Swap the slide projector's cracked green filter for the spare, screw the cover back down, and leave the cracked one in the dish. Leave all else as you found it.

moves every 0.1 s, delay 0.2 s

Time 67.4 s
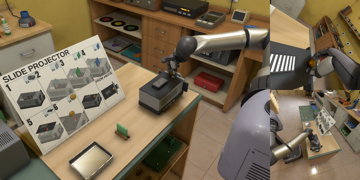C538 R539639460500600498506502600035t513516604i519563605m505564606r492535550e609577431

R498498498502577499500
R498499498501577499500r500500502
R498499497501576500500r500500501e451500499
R498499497501577500500
R498499498501577500500
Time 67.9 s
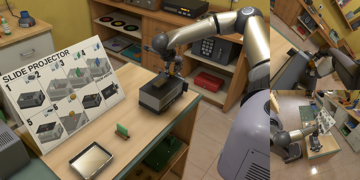C538 R539638460500600499589500546036t513515604i520564605m505564606r492534555e584569432

R499499498500577500500
R499499498500576500500
R500499499500576500500
R500499499500576500500
R500499499499577500500
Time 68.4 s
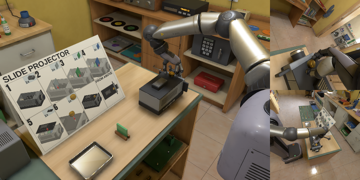C538 R538639460499600500585501448036t513515604i520564605m505564606r492534555e576574432

R500499499499577500500
R500499499499577500500
R501499499499577500500
R501499498499577500500
R501499498499577500500
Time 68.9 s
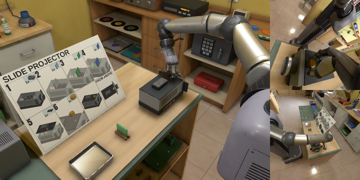C538 R538639460500600501500501400036t513515604i520564605m505564606r492534555e589577434

R500499498499577500500
R500500497499577501500t500504500i500496500m500495499
R498500497500577501500t500510500i500489500m500489499
R496499497500573502500t500504500i500499500m500498500e555561476
R495497498500555503500t500506499i500499499m500497499r500500498e534547482
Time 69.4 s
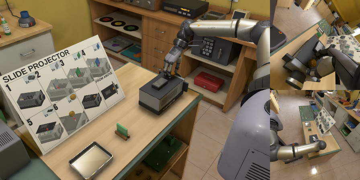C538 R540639460502600501414503448032t513517604i520562605m505562605r492534555e617586429

R497497500500529503500t501508498i499498499m500496498
R498498500500492502500t501512497i499493499m500492498r500500497
R499499499500461500500
R499499500500439499500r500500498
R499498500500429500500i500496499r500500498
